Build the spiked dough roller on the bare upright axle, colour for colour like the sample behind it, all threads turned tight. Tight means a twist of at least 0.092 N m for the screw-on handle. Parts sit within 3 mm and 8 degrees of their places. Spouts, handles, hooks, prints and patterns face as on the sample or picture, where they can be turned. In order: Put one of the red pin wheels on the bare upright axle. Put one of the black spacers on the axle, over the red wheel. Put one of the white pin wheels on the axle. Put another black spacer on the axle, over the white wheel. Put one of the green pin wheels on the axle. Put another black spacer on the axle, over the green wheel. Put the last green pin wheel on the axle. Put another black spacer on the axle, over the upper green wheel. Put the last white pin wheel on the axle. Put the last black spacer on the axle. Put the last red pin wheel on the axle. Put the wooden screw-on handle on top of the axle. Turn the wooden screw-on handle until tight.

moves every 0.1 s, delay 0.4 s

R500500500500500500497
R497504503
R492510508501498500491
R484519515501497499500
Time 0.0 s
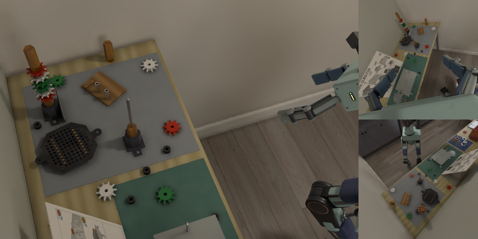C556 R562707400441574533562515577138e675679422

R477528521501496498491
R472534525502495498500
R471536527502494499491
R471537527502494499500
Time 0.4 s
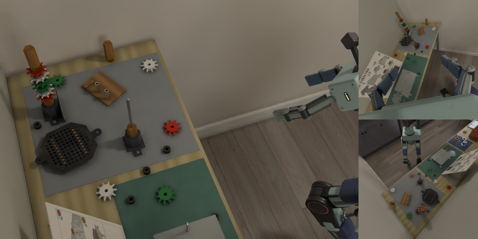C556 R559710403441573533561514578128e675679422

R471538527502494499491
R470539527502495499500
R471538527502495499491
R471539526502494499500
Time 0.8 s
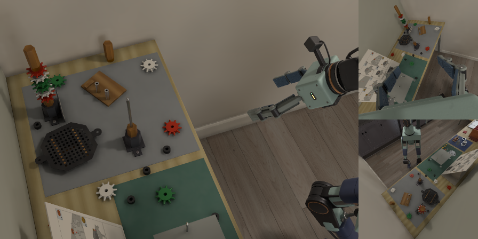C556 R547724414440575530555511583114e672678421

R472539526502494499491
R472540526503494499500
R472540525503494499492
R477532521502496499500
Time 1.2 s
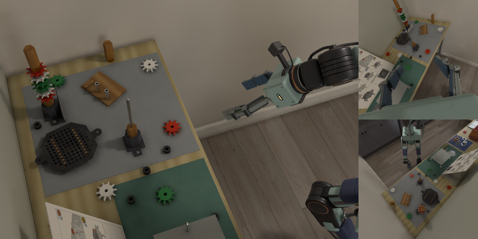C556 R534741425440575527548507587099e664676418

R485519515502498500500
R492510508501498500500
R493510507
R493510507501499500500
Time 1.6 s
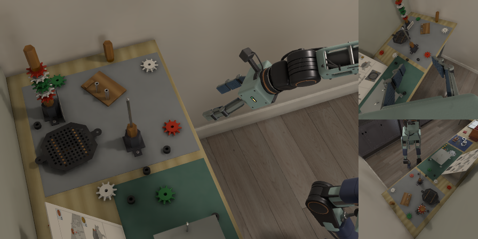C556 R522759436440576524541504591086e648674409

R493510507501499500500
R493510506501499500500
R492510506501498500494
R492512507
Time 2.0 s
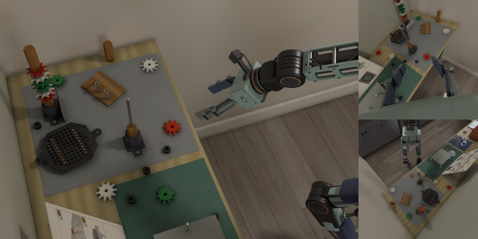C556 R518764440440576523539503592086e638674403

R492514509500499499500
R492515507500498499500
R492514508
R491513509500498500500
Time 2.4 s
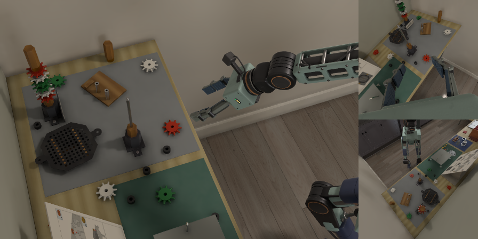C556 R515769443439576523536501593084e632675402

R491513507
R493513507
R494511504
R496507504e495502507
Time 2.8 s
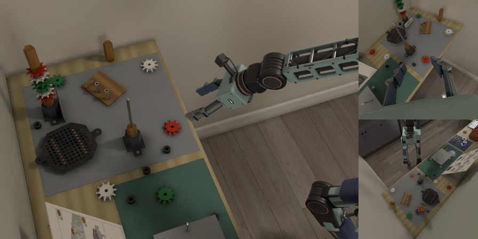C556 R511775446440577522535500594080e626677407

R498503502e498501506
R500501501e500500504
Re500500502
hold
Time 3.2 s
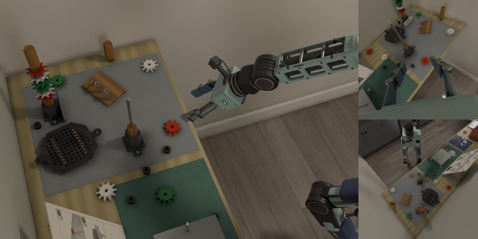C556 R508780449440577521533500594080e621678411

hold
hold
Re502501506
Re503501510
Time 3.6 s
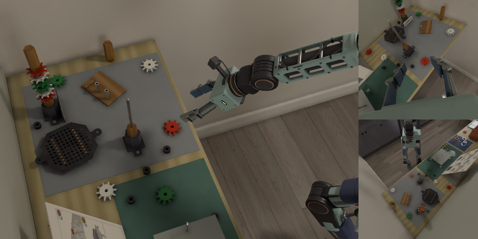C556 R508781449439577521534500594080e621679413

R500500501e503501511
R499501499e502501510
Re502501511
Re503501512
Re503501512
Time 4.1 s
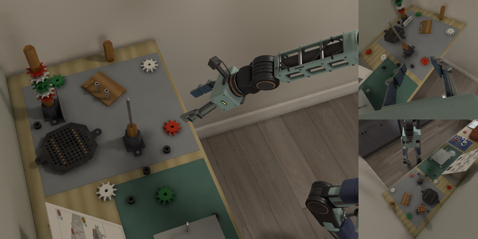C556 R508780449440577522534500594080e621679415

Re503502513
R499504501500499501500
R497510504500497502500
R494517506501495503500
